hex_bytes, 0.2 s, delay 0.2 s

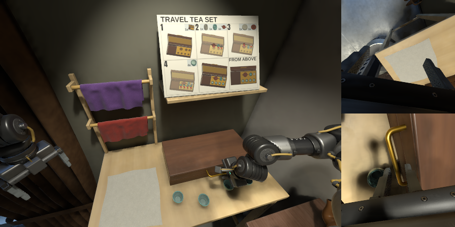R 259 601 338, -10 90 43, -20 -44 88, 28. L -406 418 219, 0 100 0, 45 0 89, 110. Base. Head -14 35. Camera 680, 0 58 81, 100 0 0

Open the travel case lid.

7F77FD809800800800BF3800800800800800800000800800800800800
